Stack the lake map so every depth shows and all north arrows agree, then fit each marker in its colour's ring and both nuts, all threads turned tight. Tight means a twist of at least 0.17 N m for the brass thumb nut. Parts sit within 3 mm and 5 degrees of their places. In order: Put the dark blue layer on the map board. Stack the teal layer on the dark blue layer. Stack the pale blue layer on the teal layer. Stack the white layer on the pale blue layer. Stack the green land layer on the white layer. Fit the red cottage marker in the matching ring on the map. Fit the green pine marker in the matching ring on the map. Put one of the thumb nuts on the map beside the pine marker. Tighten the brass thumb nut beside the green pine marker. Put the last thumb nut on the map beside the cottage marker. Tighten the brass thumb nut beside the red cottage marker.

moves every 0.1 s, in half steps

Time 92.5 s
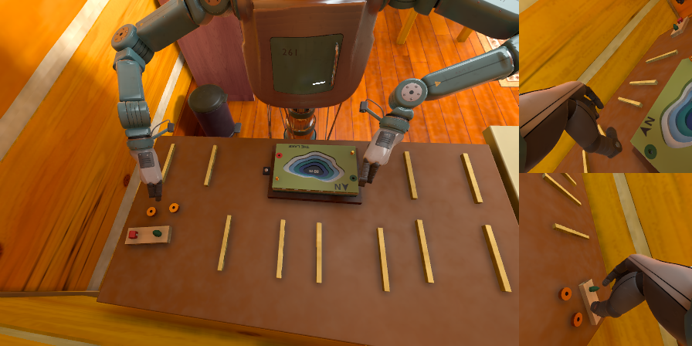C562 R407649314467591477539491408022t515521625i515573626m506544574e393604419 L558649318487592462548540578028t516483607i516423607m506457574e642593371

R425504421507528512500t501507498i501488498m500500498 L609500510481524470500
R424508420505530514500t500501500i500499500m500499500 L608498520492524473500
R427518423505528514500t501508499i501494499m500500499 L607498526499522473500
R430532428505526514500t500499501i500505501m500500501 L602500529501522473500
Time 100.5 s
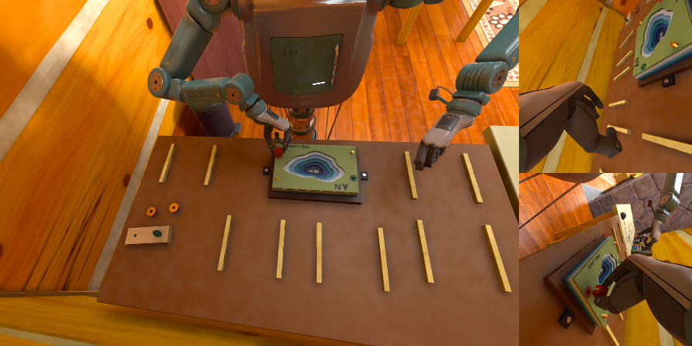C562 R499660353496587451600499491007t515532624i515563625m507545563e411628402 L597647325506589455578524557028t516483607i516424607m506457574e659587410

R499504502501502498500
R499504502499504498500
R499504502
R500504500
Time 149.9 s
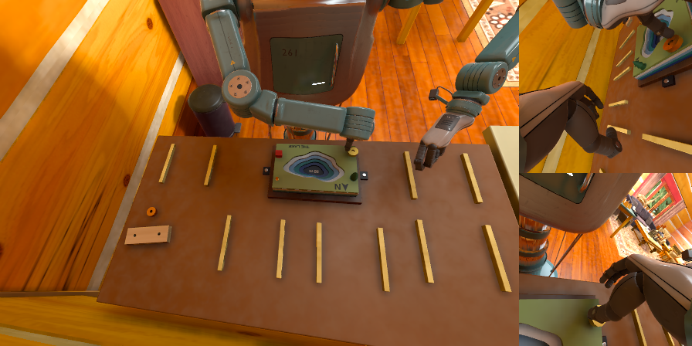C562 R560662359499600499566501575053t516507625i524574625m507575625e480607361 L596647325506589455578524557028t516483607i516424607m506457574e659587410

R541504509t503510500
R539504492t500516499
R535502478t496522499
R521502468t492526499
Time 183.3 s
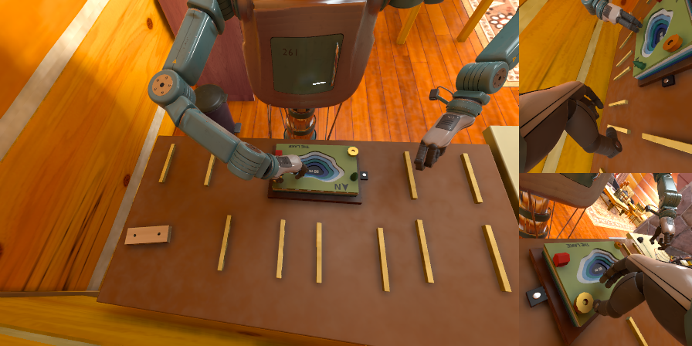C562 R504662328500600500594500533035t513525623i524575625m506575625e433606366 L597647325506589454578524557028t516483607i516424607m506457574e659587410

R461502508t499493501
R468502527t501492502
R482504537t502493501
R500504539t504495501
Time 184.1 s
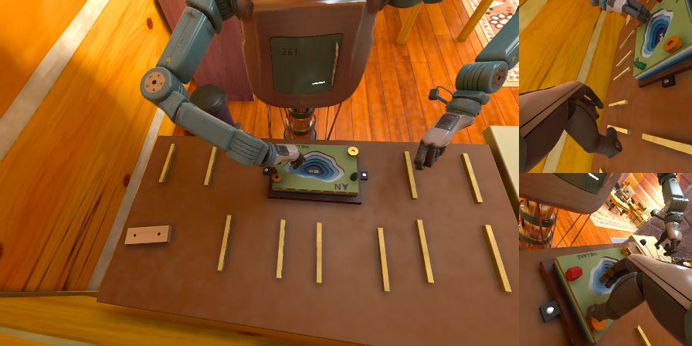C562 R505662337499600500594501533048t519512625i524575625m506575625e427606369 L596647325506589454578524557028t516483607i516424607m506457574e659586410

R531502475t500507500
R516500461t495507499
R497500456t493503499
R479502461t493500499
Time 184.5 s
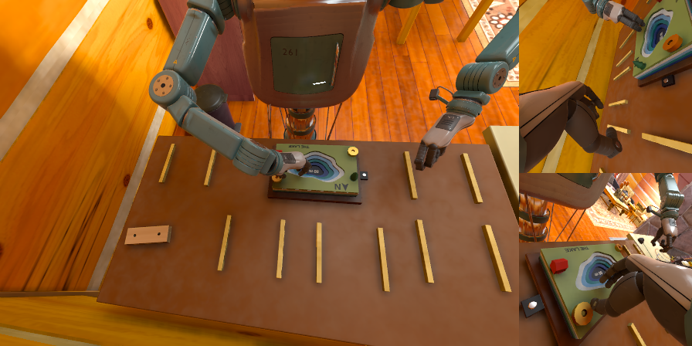C562 R508662330500600500594500533034t518526623i524575625m506575625e433606366 L597647325506589455578524558028t516483607i516424607m506457574e659586410

R465502476t494496500
R458502493t496493501
R462502513t499492501
R472502528t501492501
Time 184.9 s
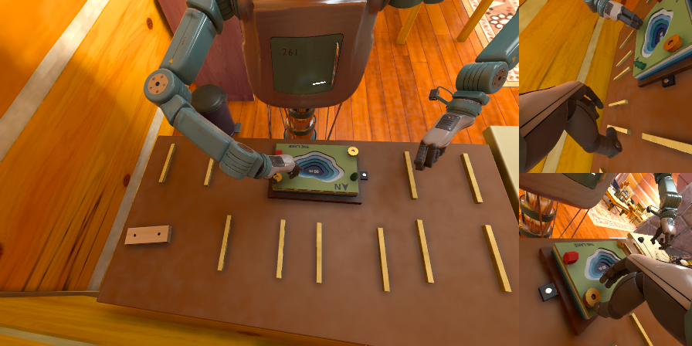C562 R500662330500600499594500533038t510522623i524575625m506575625e430606368 L597647325506589455578524557028t516483607i516424607m506457574e659586410

R482502528t503493501
R492504516t506495501
Rt505498501
R502500501t502502500
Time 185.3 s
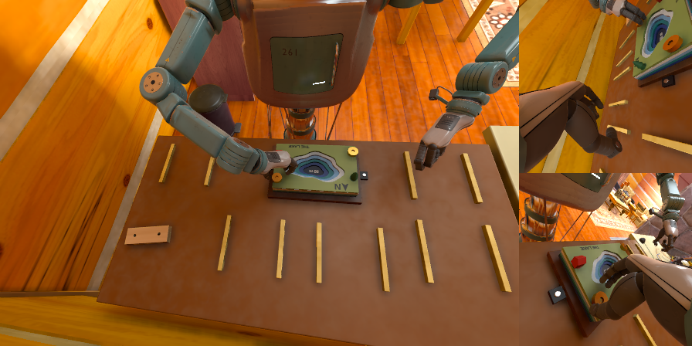C562 R498662333500600499594500533045t515515625i524575625m506575625e426607370 L597647325506589455578524557028t516483607i516424607m506457574e659586410

hold
R504500509t500503500
R510500523e493494502
R512496524
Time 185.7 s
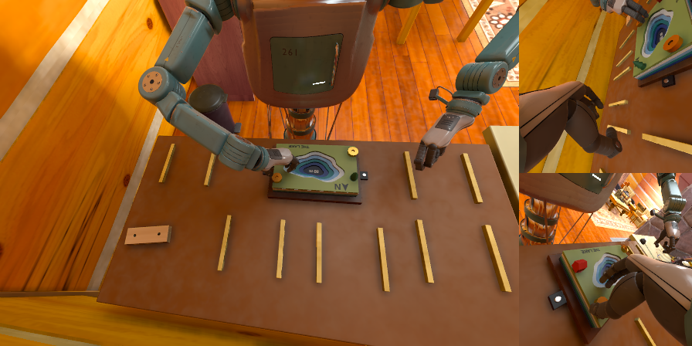C562 R500662336500600500594500533043t515517625i524575625m506575625e425606370 L596647325506589455578524557028t516483607i516424607m506457574e659586410

R506488510
R496488493t500503500
R487494478
R484500473t500501500
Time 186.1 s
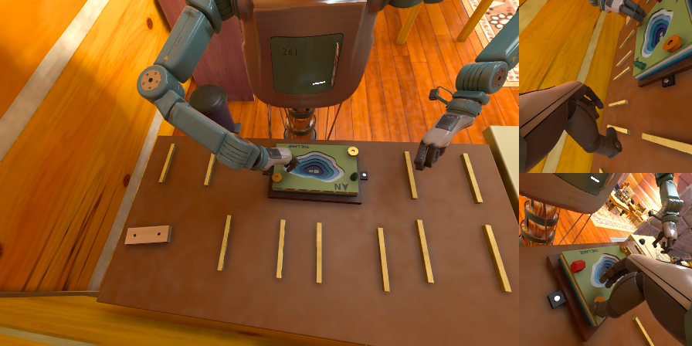C562 R499661333500600500594500533041t515519625i524575625m506575625e425605370 L597647325506589455578524558028t516483607i516424607m506457574e659586410

R484502473
R489508480
R496516491
R499518498
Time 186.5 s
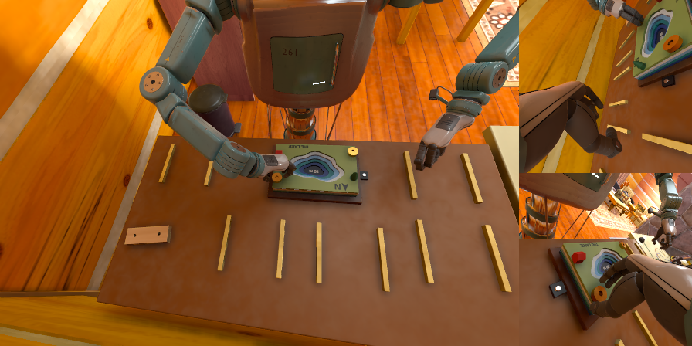C562 R497663330500600500594500533041t516519625i524575625m506575625e426606370 L597647325506589455578524557028t516483607i516424607m506457574e659586410

R500514500
R500508500
hold
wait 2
Rt500506500i500494500m500494500
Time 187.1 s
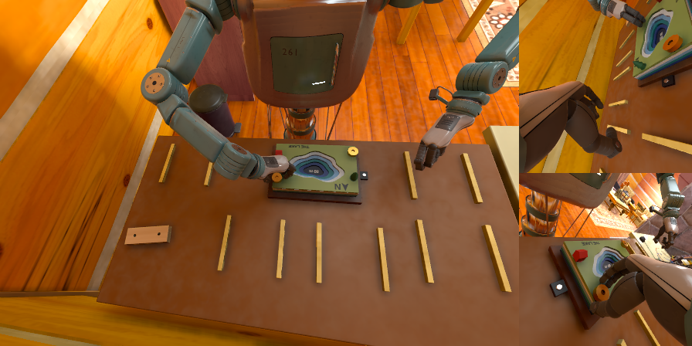C562 R497664330500600500594500533041t516519625i524575625m506575625e427607370 L597647325506589455578524557028t516483607i516424607m506457574e659586410

Rt500511500i500489500m500489500
R502500499t500510498i499496499m500496499
Rt500501500i500499500m500498500
R500500500t500510497i499495499m500494498
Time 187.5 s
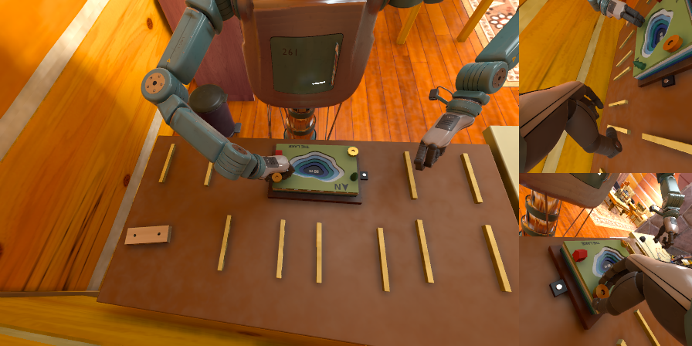C562 R497664330500600500594500533027t516526624i524568625m507569625e427607370 L596647325506589455578524557028t516483607i516424607m506457574e659586410

R500500500501506498500t502524492i499487497m499487496
R500500500500540500500t504537484i498481494m499482492
R500500500500574500500t504537484i498482494m499483492e449490530
R500500500500588500500t505534485m499484493
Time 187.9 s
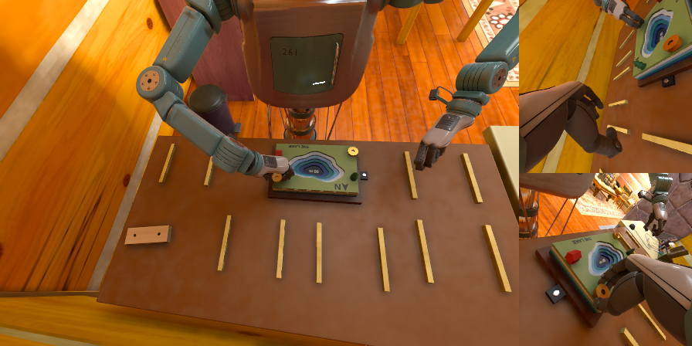C562 R497664330500600500600500506022t514529624i524565625m506566625e421606373 L596647325506589454578524557028t516483607i516424607m506457574e659586410

R500500500500588500500t506530488i497485495m499486494
R500500500500586500500t507527490i497487496m499487495e470502527
R501500498500584500500t508524492i497489497m500488496
R501500498500588500500t509522493i498490497m500489496
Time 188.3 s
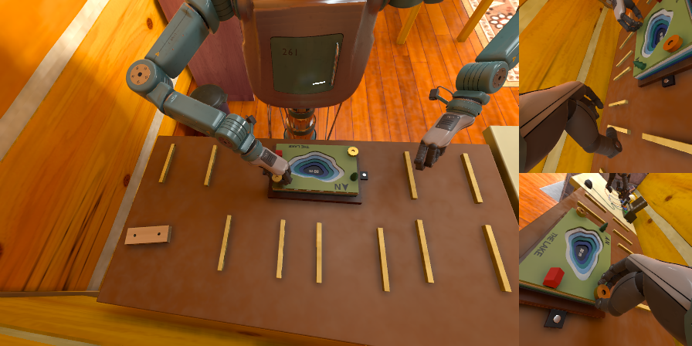C562 R497664331499600500589501454022t510529624i524565625m506566625e415606378 L597647325506589454578524557028t516483607i516424607m506457574e659586410

R499500498500594500500t510519494i498492497m499490496
R499500496498598499500t512518495i498493498
R498500493498600499500t515516496i498495499
R494500492498600501500t514517496
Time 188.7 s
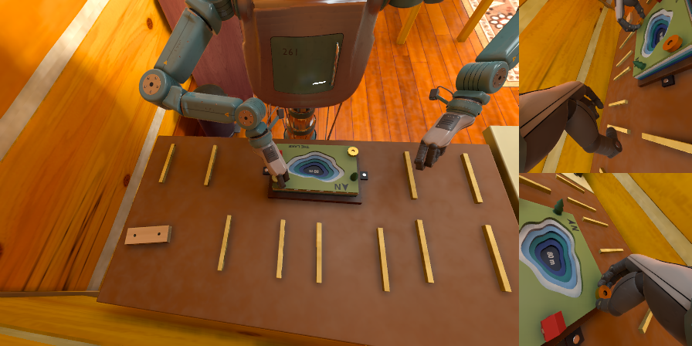C562 R498664331500600500534500406021t509529623i524562624m507569625e420615379 L597647325506589454578524558028t516483607i516424607m506457574e659586410

R491500494499600502500t514517495m499487496e569540474
R489500495499600502500e577534473
R487500495499602502500t515517495m498488496e585534475
R486500496501582502500t516516496i499499499
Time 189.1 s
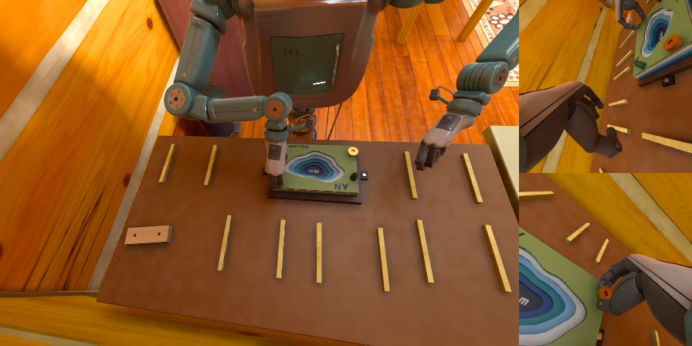C562 R499664330502600499467500406019t513531623i523560624m508570626e436623373 L597648325506589455578524558028t516483607i516424607m506457574e659586410

R483502502503544505500t503512496i499499499m498489496
Rt495510497i500499500m499487496
R482500506501506504500t495507498
hold
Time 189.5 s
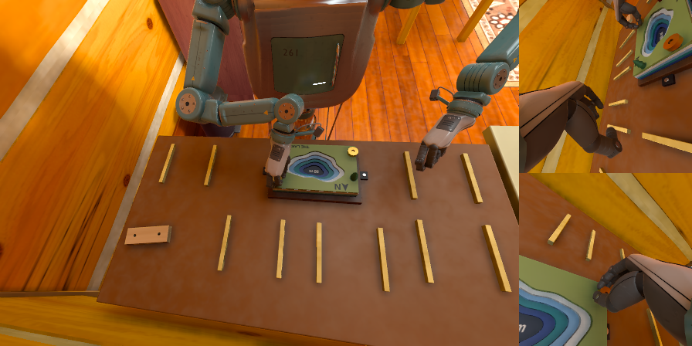C562 R499664329501600499450500413012t521537622i523557623m508570626e441625372 L597648325506589455578524558028t516483607i516424607m506457574e659587410

Rt496507498m498488496
Rt498503499m499494498
Rt500500499m501500500
Rt500499500i500501500m500501500
Rt499498500i500502500m500501500
Rt499497501i499503500m499502500
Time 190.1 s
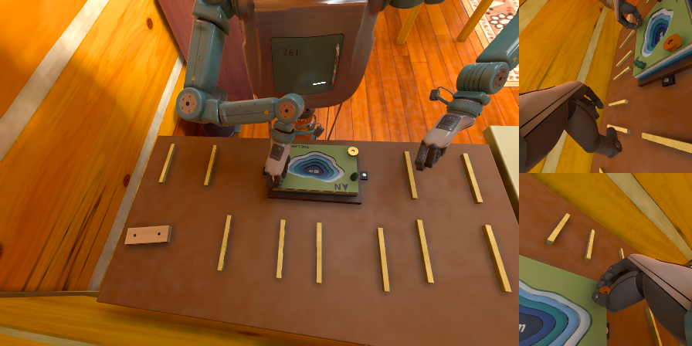C562 R499664330501600499450500414015t523536622i525558624m508572627e441625372 L597648325506589455578524558028t516483607i516424607m506457574e659587410

Rt498496500i500504500m500502499
Rt496487501i500514501m499507499
Rt494485501i500518501m499505499
Rt495489501i499520501m499502499
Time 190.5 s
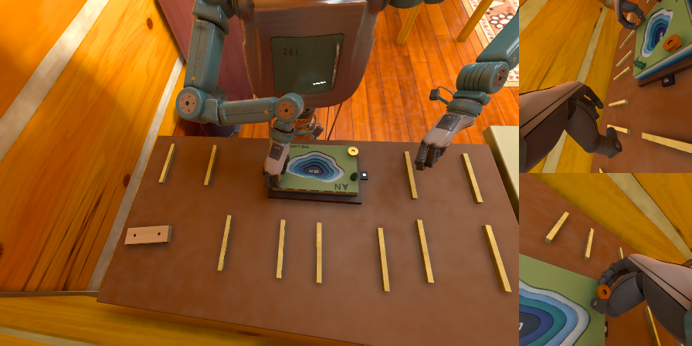C562 R498664330500600499449499414033t519525623i525567624m507578626e441625373 L597647325506589455578524557028t516483607i516424607m506457574e659587410

Ri497514501m499498500
Ri499501501m500497500
Ri500496500
Rt499499501i500495500m500499500
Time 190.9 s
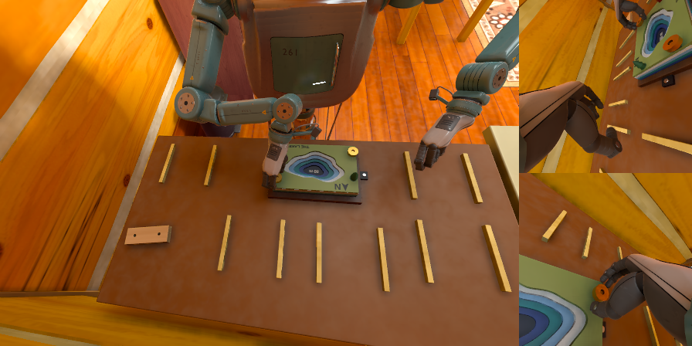C562 R497664330500600500449500414041t516520624i524576625m507575625e440625373 L597647325506589455578524557028t516483607i516424607m506457574e659587410

R498500499i500497500
R500494500
R500486500
R502474501
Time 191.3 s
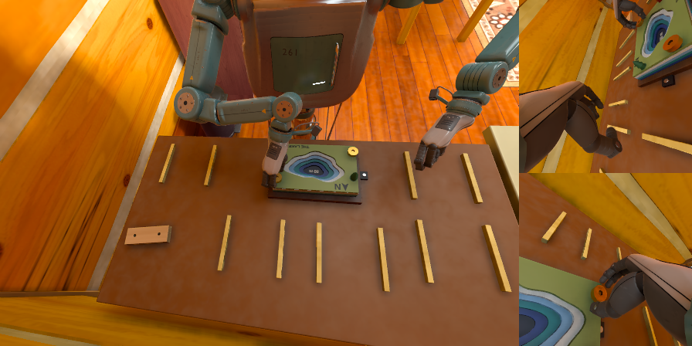C562 R497662330500600500449499414041t515519625i524574625m506575625e440625372 L597647325506589455578524557028t516483607i516424607m506457574e659587410

R500460500
R500458500e499472481
R500466500e495464480
R498480499e495472486
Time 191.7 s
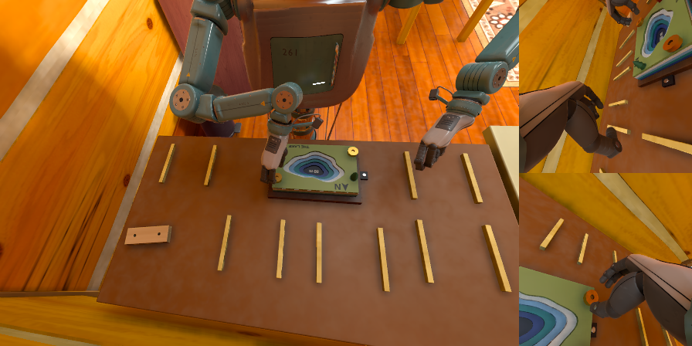C562 R497654330500600500449499414041t515519625i524574625m506575625e440620369 L597647325506589454578524557028t516483607i516424607m506457574e659587410

Re498486493
hold
hold
hold
R502500501500496500500
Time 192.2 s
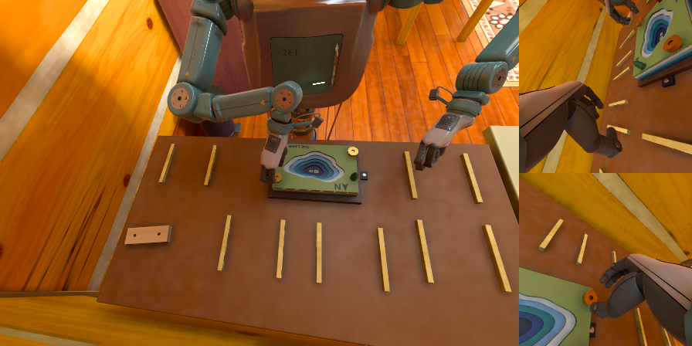C562 R497654330500600500449500414041t515519625i524574625m506575625e440618368 L597647325506589454578524557028t516483607i516424607m506457574e659587410

R502502501500488500500e488486497
R500504500500478500500e476472498
R501504498500470500500
R500506500500458500500
